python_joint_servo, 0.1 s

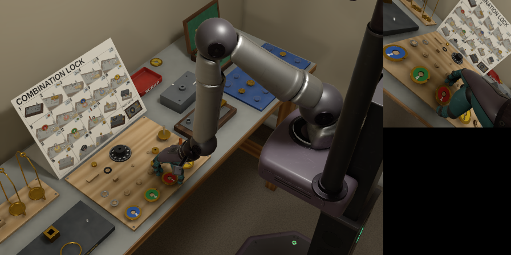R joints -35 55 2 122 36 -35 -6, 417 211 22, 0 0 -100, 100 9 0, 62, tips 15 8 125, 24 86 125, 6 86 125, -10 40 66, -21 39 60. Torso joints 791. Base. Camera -231 985 1272, 41 -57 -71, -81 -59 0
arm.servo_j([-0.606, 0.951, 0.043, 2.129, 0.629, -0.612, -0.111])
arm.gripper.move(0.062)
arm.move_thumb(0.015, 0.008, 0.125)
arm.move_index(0.024, 0.086, 0.125)
arm.move_middle(0.006, 0.086, 0.125)
arm.move_ring(-0.010, 0.040, 0.066)
arm.move_little(-0.021, 0.039, 0.060)
torso.move(0.791)
base.move(0.000, 0.000, 0.000)

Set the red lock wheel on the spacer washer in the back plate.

arm.servo_j([-0.602, 0.973, 0.047, 2.120, 0.620, -0.625, -0.103])
arm.gripper.move(0.063)
arm.move_index(0.024, 0.085, 0.126)
arm.move_little(-0.021, 0.039, 0.059)
